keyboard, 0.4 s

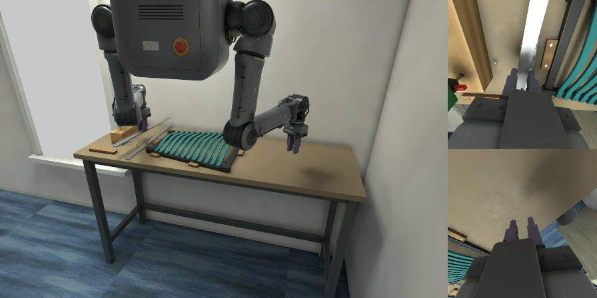R 308 528 1125, 0 100 0, 60 0 -80, 23. L -442 556 1440, 0 100 0, 92 0 -39, 24. Base. Camera 641, 0 42 91, 100 0 0

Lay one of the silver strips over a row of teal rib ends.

L> d65 r2 s9 e16 x23
